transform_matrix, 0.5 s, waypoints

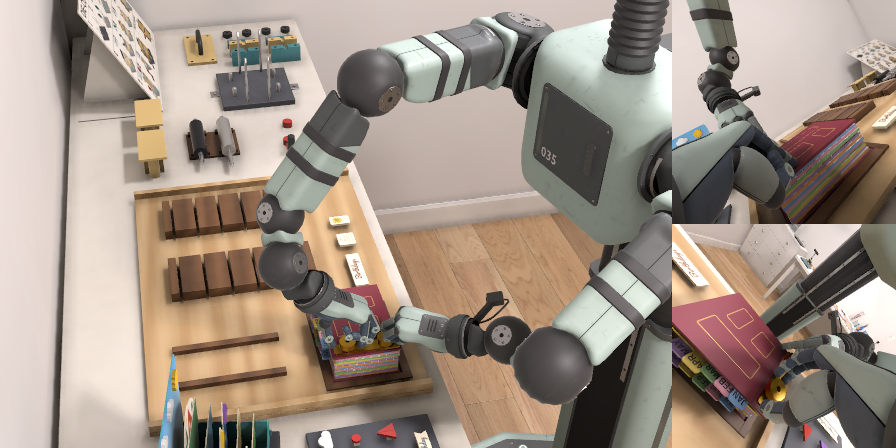R 424 -93 85, 1 0 -100, -97 25 -1, 31, tips 13 17 104, 20 61 105, 5 61 105, -8 34 55. L 343 -89 71, 20 -63 -75, -74 41 -53, 0, tips 18 -37 68, 14 -42 105, 5 -36 63, -8 -34 56. Base. Camera 905 812 1087, -36 -71 -60, -89 45 1
right matrix: -0.251 -0.968 0.006 0.424 -0.968 0.251 0.002 -0.093 -0.004 -0.005 -1.000 0.085; gripper: 0.031; thumb: 0.013 0.017 0.104; index: 0.020 0.061 0.105; middle: 0.005 0.061 0.105; ring: -0.008 0.034 0.055
left matrix: -0.640 -0.741 0.201 0.343 -0.667 0.406 -0.625 -0.089 0.382 -0.534 -0.754 0.071; gripper: 0.000; thumb: 0.018 -0.037 0.068; index: 0.014 -0.042 0.105; middle: 0.005 -0.036 0.063; ring: -0.008 -0.034 0.056
base: 0.000 0.000 0.000

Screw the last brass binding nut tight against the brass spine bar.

right matrix: -0.297 -0.955 0.004 0.424 -0.955 0.297 0.001 -0.093 -0.002 -0.004 -1.000 0.084; gripper: 0.020; thumb: 0.013 0.023 0.104; index: 0.020 0.054 0.105; middle: 0.005 0.054 0.105; ring: -0.008 0.033 0.056
left matrix: -0.640 -0.742 0.201 0.343 -0.667 0.406 -0.624 -0.090 0.382 -0.533 -0.755 0.070; thumb: 0.019 -0.037 0.068; index: 0.013 -0.045 0.105
